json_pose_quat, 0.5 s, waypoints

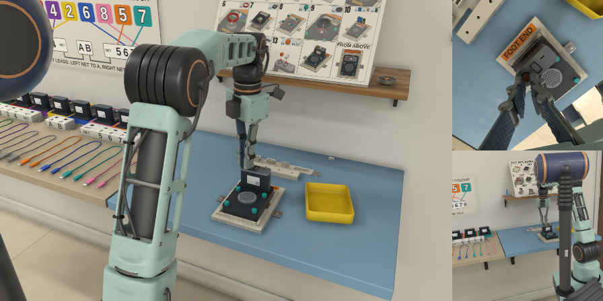R 504 158 116, 0 0 -100, -28 -96 0, 10. Base. Camera -148 -317 578, 68 56 -48, 63 -77 -1
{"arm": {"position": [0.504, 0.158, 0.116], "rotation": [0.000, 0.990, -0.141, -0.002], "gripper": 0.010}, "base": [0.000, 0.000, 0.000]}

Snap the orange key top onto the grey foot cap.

{"arm": {"position": [0.503, 0.158, 0.105], "rotation": [0.001, 0.990, -0.140, -0.006], "gripper": 0.000}}
